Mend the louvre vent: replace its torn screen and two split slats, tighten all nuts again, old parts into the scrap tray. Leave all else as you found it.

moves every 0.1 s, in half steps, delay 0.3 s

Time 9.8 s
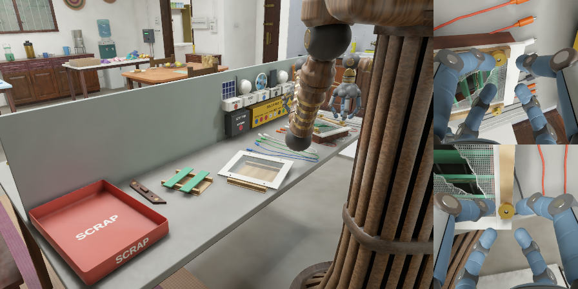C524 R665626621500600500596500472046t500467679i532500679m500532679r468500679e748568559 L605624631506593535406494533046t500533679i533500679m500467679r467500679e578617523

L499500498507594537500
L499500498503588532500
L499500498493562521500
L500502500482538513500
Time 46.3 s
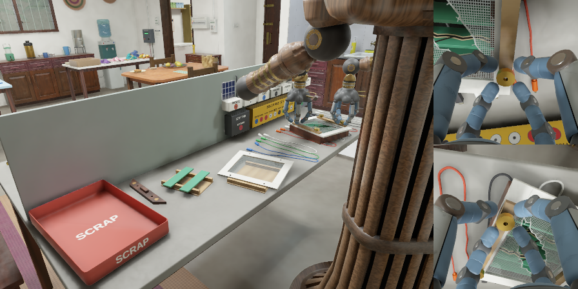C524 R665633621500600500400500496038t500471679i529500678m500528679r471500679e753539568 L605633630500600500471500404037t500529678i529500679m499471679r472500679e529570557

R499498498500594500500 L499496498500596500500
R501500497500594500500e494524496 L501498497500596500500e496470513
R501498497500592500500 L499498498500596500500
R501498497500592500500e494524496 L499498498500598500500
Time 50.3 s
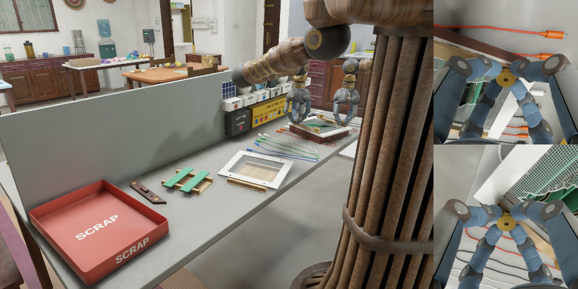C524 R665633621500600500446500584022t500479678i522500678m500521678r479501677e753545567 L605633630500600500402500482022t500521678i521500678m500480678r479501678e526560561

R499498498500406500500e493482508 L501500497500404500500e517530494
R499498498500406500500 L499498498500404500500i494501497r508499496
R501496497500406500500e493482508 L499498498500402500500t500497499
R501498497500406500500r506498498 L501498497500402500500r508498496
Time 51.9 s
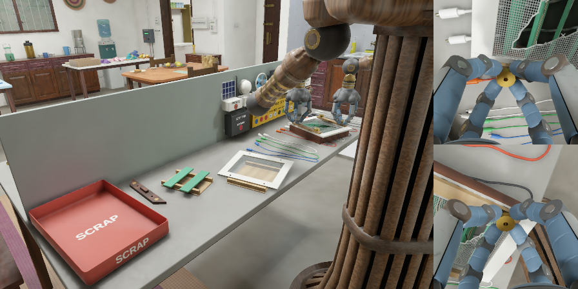C524 R665633621500600500528500404022t500479678i521499678m500521678r479500678e751530571 L605633630500600500600500499022t500521678i521500678m500480678r480500678e542588550

R501496497501458502500 L501498497500456500500
R501496497500478500500 L499496498501478502500i493500497r507500496e504500503
hold
Lt500498499i494500498m500505498r506500498
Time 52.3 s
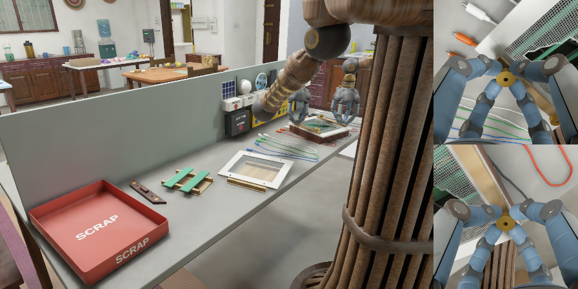C524 R665633621500600500576500434022t500479678i521499678m500520678r479500678e750527571 L605632630500600499583500556022t500521678i521500678m500480678r480500678e547593548

Rt500503498i498500499m500496498r504500498 L501498497500500500500i495500498m500504499r504500498
hold
R499496498 L501498497500502500500t500498499
R499486498500512500500i497501499 L499488498500514500500
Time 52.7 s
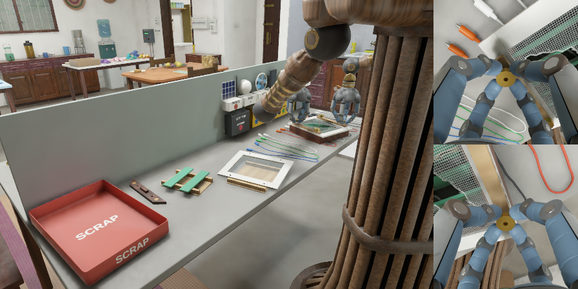C524 R665632621500600499582500442022t500479678i521499678m500520678r479500678e751527571 L605632630500600500577500564022t500521678i521500678m500480678r480500678e548593548

R499472498502528499500 L499474498500528500500
R502456499502546499500e499476503 L498456496502548499500
R505446506500564500500t499504498i495501497m499495497r505500497e503474501 L492446493502568499500i494500497m501505497r506499497e465456524
R517454525498580501500t499505498m499494497r506500497e502486499 L471452486500584500500t500497499i493500497m501506497r507499497e422426523
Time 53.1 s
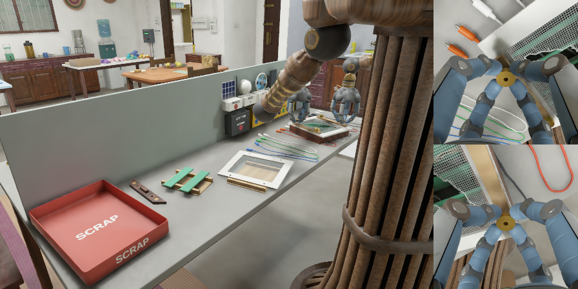C524 R665631621500600499579500439023t500478678i522499678m500521678r479500678e751527571 L605631630500600500580500560022t500522678i521500678m500480679r479500678e548593548

R529472546500590500500i494500497e500498500 L450470476498594501500t500497498i493500496e396418511
R538490559500594500500i495500498e496508502 L433488469497596499500e385414497
R544496565500592500500r506499497e493510504 L429496464496594497500e388414486
R546498566500590500500e489512505 L431502465497592499500e411436477
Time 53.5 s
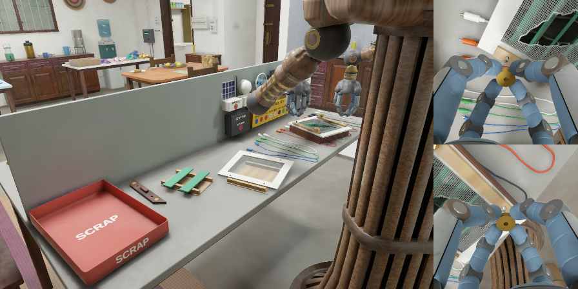C524 R667622624500600500544500410022t500479678i522500678m500521678r480500678e752522570 L603622628499600501599500516022t500522678i521500678m500480678r480500678e538583552

R546498566502590499500e484512508 L442514469497594499500e437466473
R543500564502590499500e480512510 L457528477497594499500e454470478
R537510556502590499500e479518511 L473550487497592499500e471472490
R531522545502590499500e476524510 L487564493499588498500e487486497
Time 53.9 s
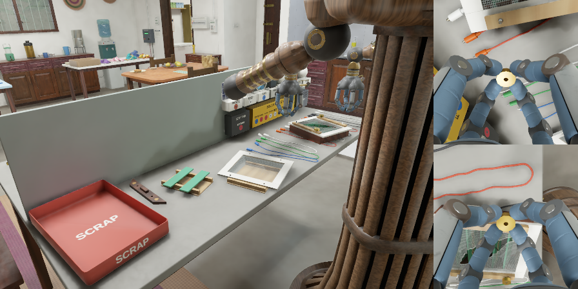C524 R676621638499600499476499403022t500479678i522499678m500521678r480500678e752523570 L588621621499600501585501447022t500522678i521500678m500480678r480500678e515567549

R521548528502592499500e476536510 L496570496500578500500
R511570513502594499500e475546508 L498568496500566500500
R503580501502582499500e476548505 L501560497500540500500
R501574497502562499500 L501548497
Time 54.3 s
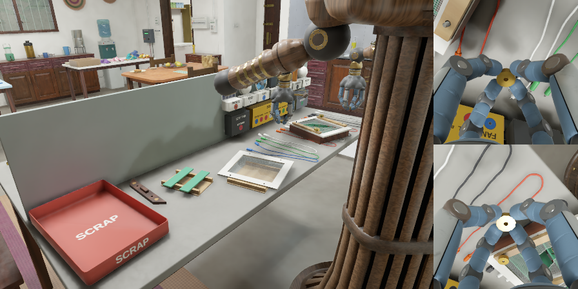C524 R685623650500600500419500441022t500479678i522499678m500521678r480500678e749526572 L582631618500600500531500405022t500522678i521500678m500480678r480500678e507563545

R500560496500536500500 L501536497
R501548497 L499526498t500498499i494499497m500505497r506500497
R501534497i496501498m499495498r505499497 L501512497t500499500i498500499m500502499r502500499
R498524496t500503499i498501499m499497499r503499498 L501502497t500501500i501500500m500499500r499500500
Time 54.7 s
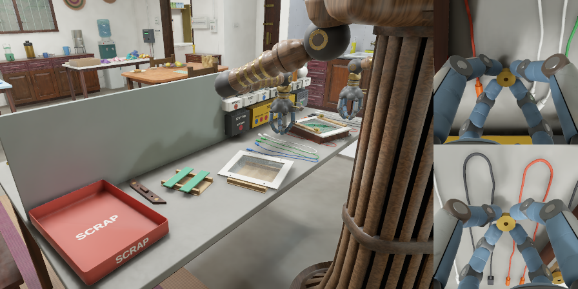C524 R686639652500600500400500497022t500479678i522499678m500521678r480500678e746535573 L582645618500600500500500400022t500522678i521500678m500480678r480500678e508565545

R499512498t500501500i499500500m500499500r501500500 Lt500501500i501500500m500499500r499500500
R499502498502500499500t500499500i500499500m500500499r500500501 L499498498500502500500t500502500i502500500m500498500r498500500
Rt500498500i501500500m500501500r499500500 Lt500502500i502500500m500498500r498500500
Ri502500499m500502499r498500499 Lt500505500i505500500m500494500r494500500
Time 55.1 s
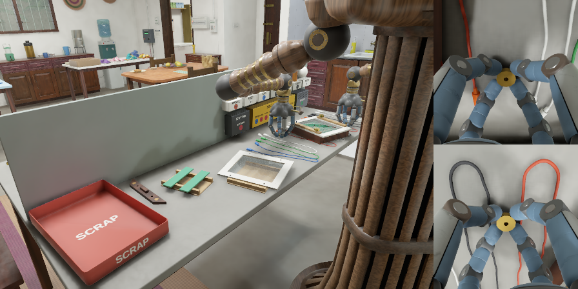C524 R686648652500600499400500503023t500479678i522500678m500521678r480500677e744541572 L582649618500600500500500400023t500522678i522500678m500479678r479501678e509567544

R502498499t500497500i503500500m500502500 L502498499t500505500i506500500m500492500r493499500
Rt500496500i503500500m500503500r497500500 Lt500505500i506500500r494499500
R501498497t500497500 Li504500501m500496501
Rm500502500 Lt500501501r498500501
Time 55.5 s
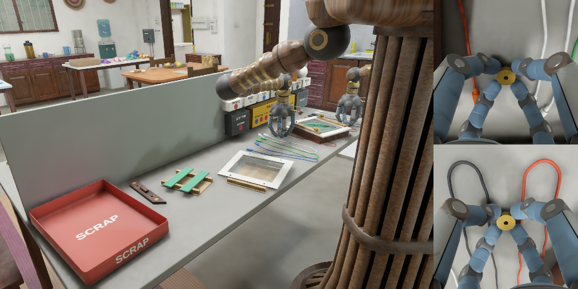C524 R686649652500600500400500503025t500477678i523499678m501522678r478500678e743542572 L582649618500600500499500400029t500526678i525500678m500476678r476501678e509567544

R501490497r499500500 L501490497
R501472497m500502500r498500500e499482503 L501472497m500499500
R501452497501510502500t500499500i501500500r498500500 L501452497500510500500
R501438497501532502500r498500501 L501436497500532500500e490458516
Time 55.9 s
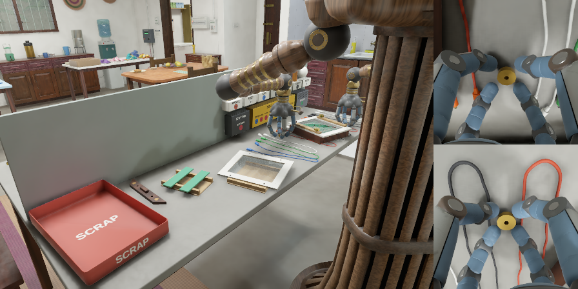C524 R686649652500600500400500503032t500474678i526499678m501525678r476500678e743542572 L582649618500600500499500400040t500530678i530500679m500470679r470500678e509567544

R501436497500556500500 L501430497500556500500e488444521
R502438499500576500500i501501501m499501501r499500501 L501432497500578500500t500501500e491440522
R497444499498586501500 L503440496500588500500e492442520
R491448500498590501500 L513450494500590500500e499450521
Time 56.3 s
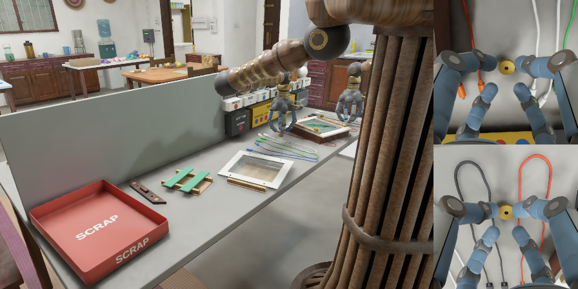C524 R686640652500600501401500514034t500473678i527499678m501527678r474500678e746536572 L582640618500600500489500401041t500530679i531500679m500470679r469500679e507562546

R483454497500588500500 L521458489498590501500e507458523
R474464497500588500500t500494500i505500500m500505500r495500500 L531470482498590501500t500502500i502500500m500498500r498500500e512466523
R468478498500588500500 L538482479499588498500e516474523
R463490498500588500500 L542492477499588498500e517482521
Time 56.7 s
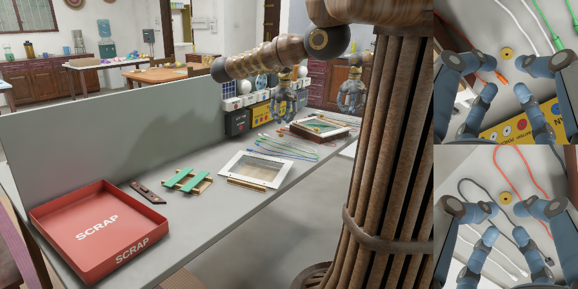C524 R685628652500600500428500569036t500473678i528500679m500528679r473500679e748529572 L583627618500600501432500426042t500531679i531500679m500469679r469500679e504549549

R457494499500588500500r498500500 L547496474500588500500e523484524
R450496498500588500500 L553498471500590500500e527484527
R447498497501588502500 L553496471500590500500e529484528
R447498497501588502500 L553496471500588500500e529486526
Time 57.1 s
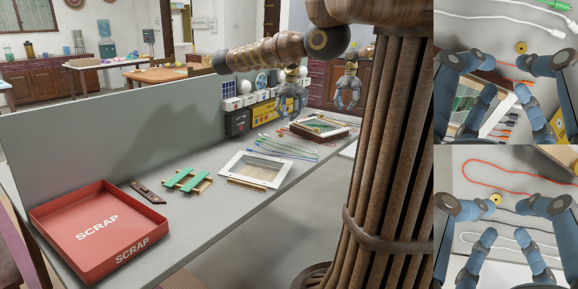C524 R679622652501600500486500599046t500467679i532500679m500532679r468500679e744527574 L591622614500600500401500485045t500533679i532500679m500468679r468500679e506543553

R450496498500588500500 L553496471500588500500e531486527
R447496497500588500500e452504515 L555498471500588500500e534486528
R447496497500588500500e452504515 L553496471500588500500e536486527
R450498498500588500500e453506512 L553496471499590498500e535488525
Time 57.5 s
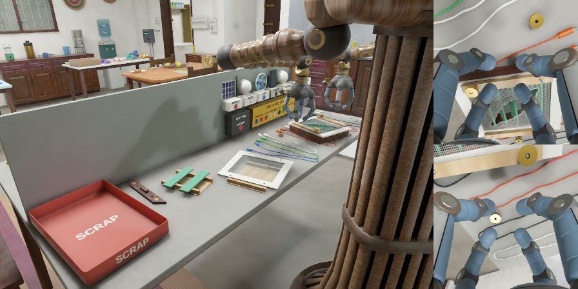C524 R667622653500600500550500586046t500467678i533500679m500533679r468500679e736527577 L602622608500600500414500551046t500533679i532500679m500468679r468500679e511539558

R452498497503588501500e456508511 L551498472499590498500e535488525
R456500497503588501500e458510510 L547500474500588500500e534490523
R463510498500584500500e462514508 L538510479500584500500e533496517
R472520498500574500500e465518506 L530518483500576500500e524498513
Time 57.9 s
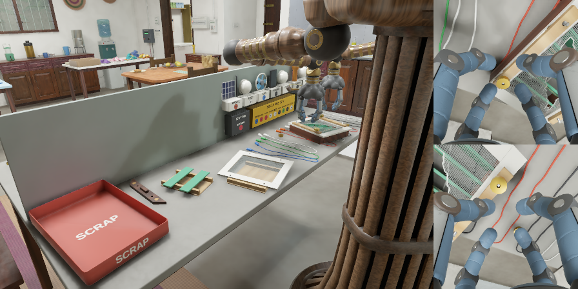C524 R656622653501600499593500536046t500467678i533500679m500533679r468500679e727527580 L614622602500600500465500594046t500533679i532500679m500468679r468500679e518535564

R486522498502554499500 L515522490499556498500
R496514497502534499500 L505518497499534498500
R501506497501516502500 L500508500502516499500
R501500497501504502500 L501500497
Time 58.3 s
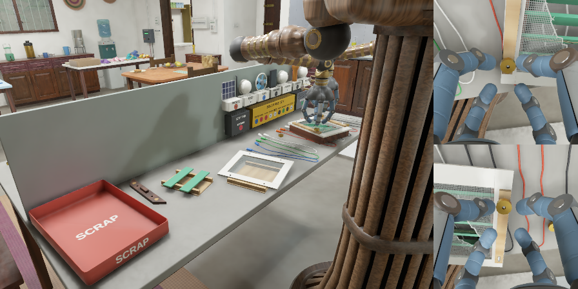C524 R648624653500600499597499475046t500467678i533500679m500533679r468500679e720529582 L622624597499600500527500596046t500533679i532500679m500468679r468500679e525533568

hold
hold
R504514498t500503500i498500500m500498500r502500500 L499514498t500497500i498500500m500502500r502500500
R504528498t500502499i496500498m500496498r503500498 L499528498t500496498i495500498m500504498r506500498
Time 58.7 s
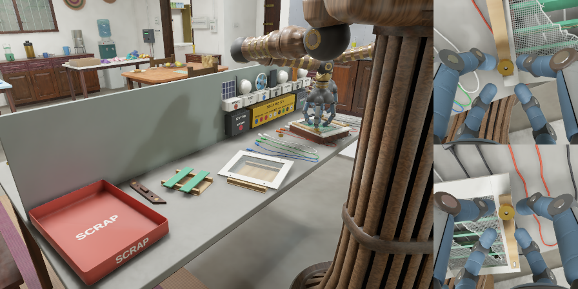C524 R647627653500600500592500460046t500467678i533500679m500533679r468500679e720531582 L623627597500600500543500590046t500533679i532500679m500468679r468500679e525533568

R501532497t500505498i491500496m500491496r508500497 L501532497t500498500i498500500m500502500r502500500
R501524497t500503500i496500500m500496500r504500500 L502526499500500500500t500497499i496500498m500504499r504500498
R501514497t500508502i494500502m500493502r507500502 L499516498t500499501i499500501m500500501r501500501
Rt500509502i494500502m500494502r507500502 Lt500494501i494500501m500505501r504500501
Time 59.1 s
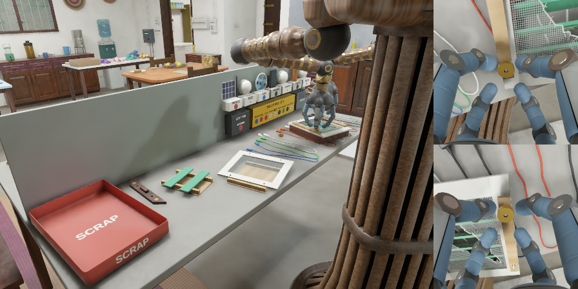C524 R647630653500600500592500460043t500469678i531500679m500531679r469500678e719533582 L623630597500600500542500591042t500531679i531500679m500469678r470500679e525535568

Rt500501499i497500499m500497499r502500499 Lt500496501i492500501m500509501r503500501
Rt500501497i495500496m500494495r505500496 Lt500494500i495500500m500505500r505500500
Rt500504495i492500494m499489493r508500494 Lt500495500i501500499m500505500r506500500
Rt500502498i496500497m499494496r504500497 Lt500498499i495500498m500503499r502500499
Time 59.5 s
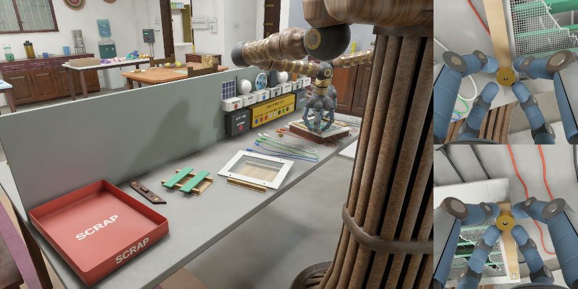C524 R647634653500600500592500460029t500476680i524500679m500525680r476500679e719535581 L623634597500600500543500591036t500527679i527500679m500472679r473500679e526538568

Rt500499500i498500499m499499499r502500499 Lt500495497i489501496m500508497r505500497
R501496497500498500500t500500499i497500499m500498499r503500498 L501500497500498500500t500492495i484501493m500512493r510500494
R501496497500486500500t500501499i496500498m500496498r504500497e488498504 L501498497500484500500t500491494i484502492m500513492r512500493
R499496498500472500500t500503500i495500498m500495498r506500498 L501498497500470500500t500491495i486503493m500512493r511500494e505504502
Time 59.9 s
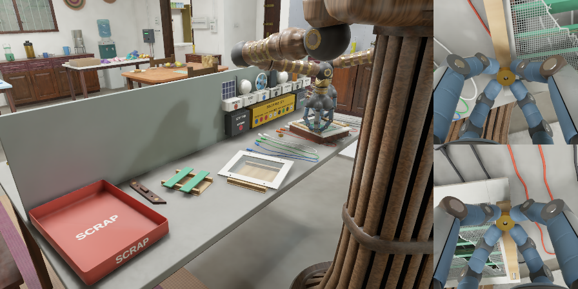C524 R647634653500600500592500460024t500477676i521500676m500521676r478500677e719535581 L623633597500600500542500591024t500522680i525499679m500478679r478500679e526538568

R499496498500464500500 L501498497500466500500r510500495
R501496497500464500500t500503499i494499497r506500497 L502496499500464500500i488502494
R501498497500464500500t500503498i493499496m500493497r507500496 L501498497500464500500
R501498497501464502500t500504497i491500495m500492496r508500495 L501498497500464500500
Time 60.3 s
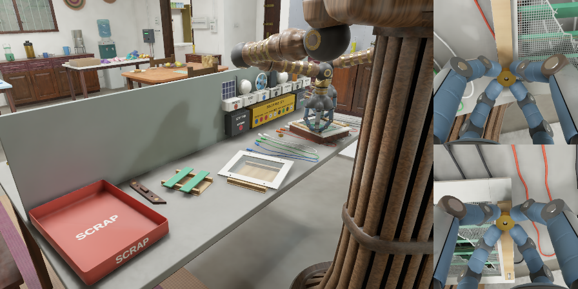C524 R647634653500600499595500470024t500477676i521501676m500521676r478500676e718534582 L623634597500600500532500595021t500521678i520499678m500481678r479500677e526538568

R501498497501464502500t500505497r509500495 L499498498500464500500i486503493m497511495r508500496
R501498497502464499500e488500504 L497498499501462502500r505499497
R501496497502466499500r508501496 L497498499501462502500i483505491r503499498
R501496497500466500500m499494497 L496500497500462500500i481506490m497509495r500499500
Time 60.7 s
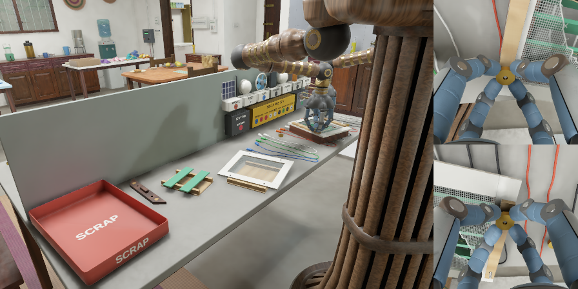C524 R647634653500600500600500498023t500477677i521499676m500519676r479499676e719535581 L623634597500600500506500600022t500522678i522498679m502481677r482501676e525541567

R504496498500464500500i491501496 L496500497498462501500m499507496r498500501
R502496499500464500500 L498500496499462503500i480504490m501508495r504500498e507508501
R502498499500464500500 L498500496499462503500i479505490
R504498500500466500500 L498500496499462503500m501503498
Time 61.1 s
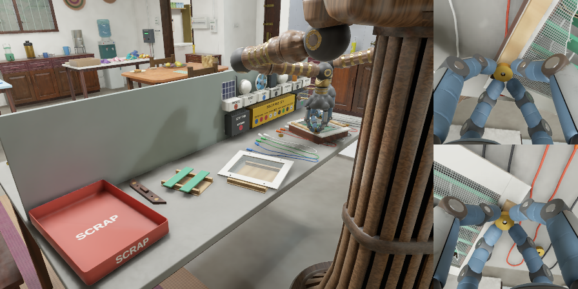C524 R647634653500600500597500524022t500477676i521499676m501519676r479499676e719534581 L623634597501600500479500598019t500524679i527496681m499485676r485500674e525544566

R504496500502466499500e490500503 L498500496498462501500
R503498501502464499500 L500500496500462500500i483508492
R502498499500464500500 L499500494500462500500
R504496498500466500500 L501502493498462501500
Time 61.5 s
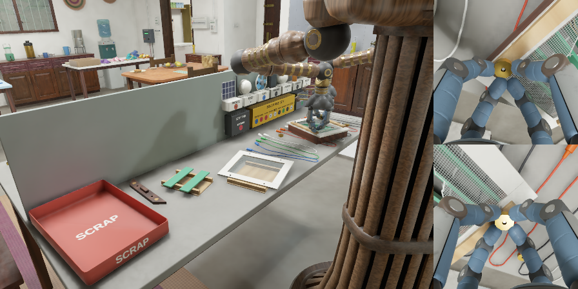C524 R647634653500600500587500550022t500477676i520499676m500519676r479499676e719535581 L623633598500600500454500589013t500523679i525493680m500490672r487501673e525546566

R504498500500466500500 L501502493498462501500
R505498502500464500500e490500503 L502502495500462500500e501512497
R504496500502464499500 L500502496502464499500
R503498501502468499500t500506497i492502496m501495498r509501496 L500502496500466500500i482504491m503505498
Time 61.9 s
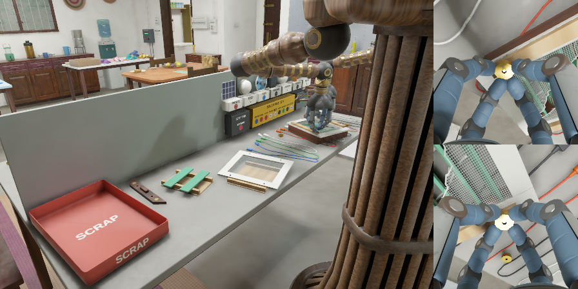C524 R647634652500600500570500571022t500477676i520499676m500519676r479499676e719535581 L623633598500600500431500572015t500524679i526494680m499489673r487501673e525549564

R503498501500480500500 L502502495500478500500
L502502495t500490495i482500491m505506497
hold
Li482498490m506505497r504500497
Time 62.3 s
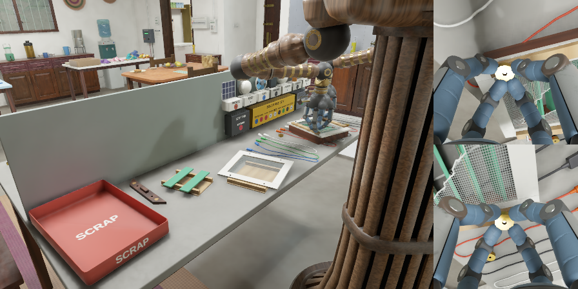C524 R647634652500600500549500587022t500477676i520499676m500519676r479499676e719534582 L623633598500600500414500552016t500523679i526498681m496488674r486501674e525551564

R501498497500500500500 L501498497
Li482497490m507506497
hold
Rt500506497m499495497r508499495 Li481496490m507506497r504501498
R501498497 L501498497
hold
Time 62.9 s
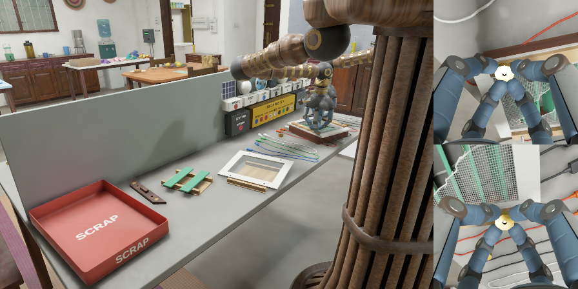C524 R647634652500600499546501589022t500477676i520500676m501519676r479500676e719534581 L623633598500600500413500549016t500523679i526498681m497487674r486501673e525552564

Rr508500496 Lt499492496i481495490m508507497r503501499
Lt499492496
Li482496491m505507497
R502498499t500503499i496500498m500498499r504500498 L500500496t500496498i491498496m504503498r501501499
R503498501t500499500i501500500m501500500r500499500 L500502496t500501500i500500499m500500499r500500499
R503498501502502499500m500501500r499500500 L499504494i501500500m500499500r499500500
R503498501t500499500i501500500m500502500r498500500 Lt500501500i502500500m500498500r498500500
R502492499t500499500i502500500m500503500r498501500 L500496496t500502499i503500500m501497500r498500500
R502486499t500498499i503500500m500504500r497500500 L500490496t500503499i504500500m501496500r497500500
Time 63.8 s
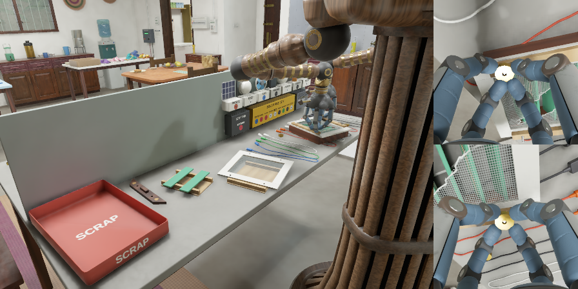C524 R647634653500600500546500589024t500476677i521500677m501519676r478499676e719534581 L623633598500600500413500549018t500524679i527497680m496487674r485501673e525552564

R501484497500504500500 L501484497500504500500t500507500i506501500m502488503r488500503
R500484496500508500500t500499499 L501484497500510500500t500506500i503502499m502488504r488499504
R500488496500524500500t500499501i504500501m500504502r497500501 L499490498500526500500t500503500m502490504r490499504
R501492497500544500500t500498502i505500501m499506502r496501502 L499494498500546500500m502494502
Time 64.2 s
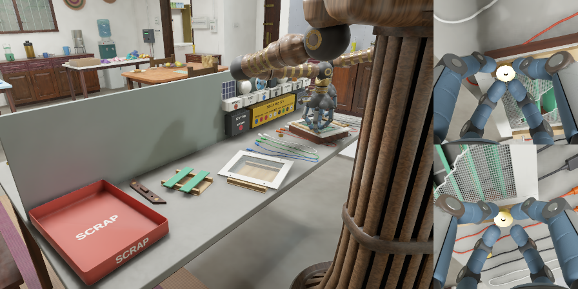C524 R647632653500600500547500588030t500473677i524500677m501523676r476499676e719534582 L623632597500600500413500549025t500527678i530497680m497483674r482501674e525552563

R501494497500566500500t500497502i505500501m499506502r496501502e490500503 L499494498500566500500i499501499r497500501
R501494497500582500500r497501501 L498492496500582500500m501498501r498500501e501466511
R500492496500590500500i502500501m500503501r498500501 L496492497500592500500e501462511
R499492494500594500500 L496492497500596500500e503464510
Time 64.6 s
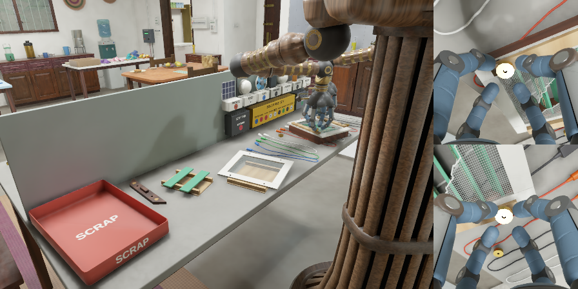C524 R647630653500600500567500574037t500471678i528500678m500527677r472499678e720533581 L622630597500600500429500570041t500532679i532499679m499471678r471500678e524549564

R500492496500592500500 L498494496500594500500e502470508
R498492496500586500500r499500500 L496492497500586500500
R500494496500574500500 L496494497500576500500
R500496496502554499500 L499494498500556500500
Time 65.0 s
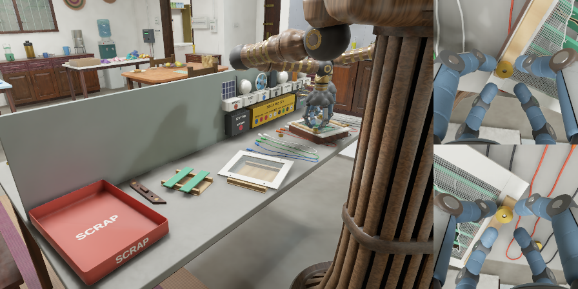C524 R647629652500600500599500514042t500469678i531500679m500531678r470500679e720531582 L622629597500600500490500600043t500532679i531500679m500469679r469500679e524541566

R501496497502534499500t500499500 L501496497500536500500
R500496496501516502500e491500504 L501498497500516500500
hold
R499498498500500500500 L499498498
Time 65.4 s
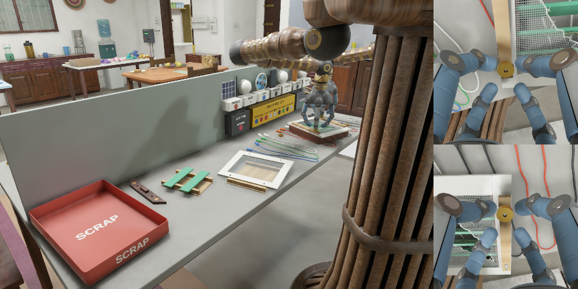C524 R647628652501600500594499466042t500469678i531500679m500531678r469500679e720532582 L621628597500600500540500592043t500532679i531500679m500469679r469500679e524536567

hold
hold
R501510497500506500500 L501500497500512500500e504494503
R503520496500510500500t500503499i495500498m500496498r505500498 L501502497502526499500t500497499i495500498m500505498r505500498
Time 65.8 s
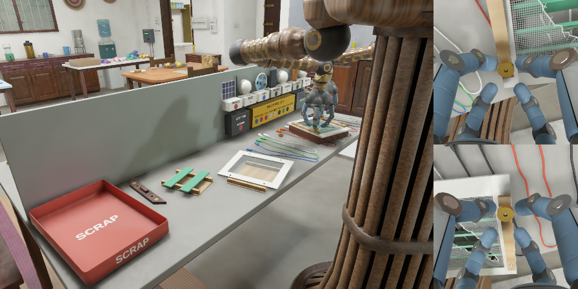C524 R647628652500600500592500462043t500469678i531500679m500531678r469500679e720531582 L621628597500600500543501590043t500532679i531500679m500469679r469500679e524536567

R503524496t500501500i499500500m500499500r501500500 L501502497502540499500t500499500i499500500m500501500r501500500
R501520497t500501500i497500499m500497499r503500499 L501504497500554500500t500498500i497500499m500503499r503500499
R499510498t500504499i494500498m500494498r506500498 L501504497500566500500t500500501i502500501m500498501r498500501
R501502497t500500501i502500501m500501501r499500501 L501506497500568500500e508484507
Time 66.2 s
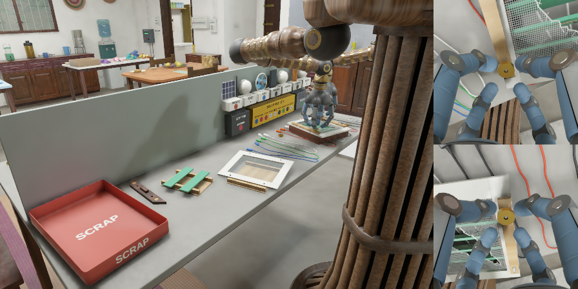C524 R647631652500600499591500458040t500470678i529500678m500529678r471500678e719532582 L621629597500600500555500584039t500530678i529500678m500471678r471500678e524535567

L501506497500556500500
L502506499500538500500
Rt500499500 L502514499500520500500
R501498497500502500500t500503500i497500500m500498500r503500500 L499520498t500497500i498500500m500503500r502500500
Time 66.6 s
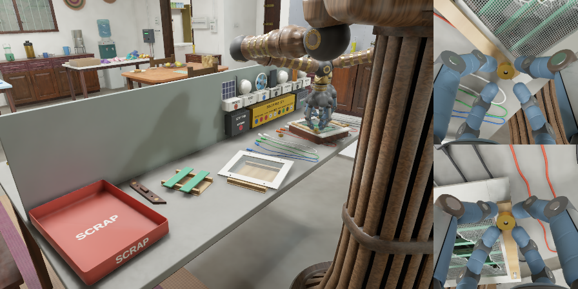C524 R647634652500600499591500458037t500471678i527500678m500527678r473500678e719534581 L621630597500600500587500549040t500530679i530500678m500470679r470500679e525532568

Rt500505500i492500500m500492500r505500500 L499514498t500495500i492500500m500508500r508500500
Rt500505500i495500500m500495500r505500500 Lt500495500i490500500m500505500r510500500
Rt500505500i494500500m500495500r506500500 Lt500495500i496500500m500506500r501500500
Rt500505500i495500500m500495500r506500500 Lt500495500i496500500m500505500r498500499
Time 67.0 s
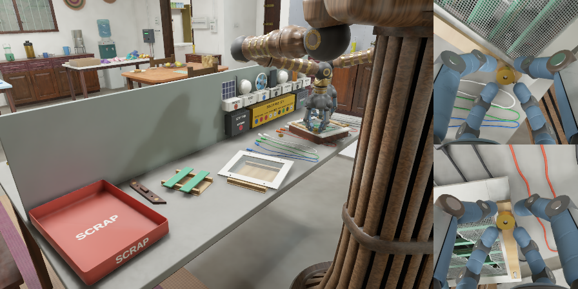C524 R647633652500600499590500457037t500472679i529500679m500529679r472500679e719534581 L621633597500600500593500537037t500528679i529500679m500471679r471500679e526533569

Rt500503499i495500498m500495498r505500498 Lt500498499i497500498m500504498r506500497
R499498498502496499500t500505497i492500496m500493496r506500496 L501498497500498500500t500496497i492500496m500507496r512500496
R501498497502484499500t500503498i494500497m500496498r504500497 L501500497500484500500
R501496497501468502500i495500497 L501498497500466500500t500495498i492500497m500507497
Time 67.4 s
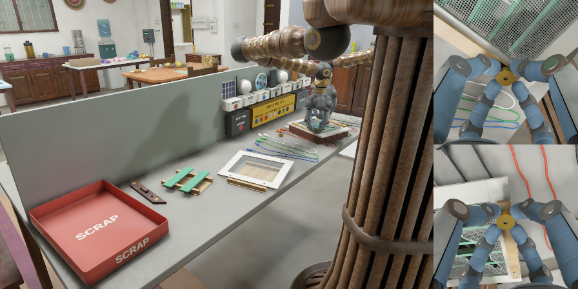C524 R647633652500600499590500457025t500477679i522500680m500522679r478500679e719534581 L621633597500600500593500537025t500522679i522500679m500478679r474500679e526533569

R501496497501448502500e494504501 L501498497500446500500t500497498i493500497m500506497
R501498497500432500500t500503498m500495498r505500498 L501498497502428499500t500496498r507501497
R499498498500420500500t500504498i494500497m500495497r505500497e487502502 L501498497502414499500i493499496r507502497e497524495
R499496498500412500500i493500497m500494497r506500497 L501498497500406500500
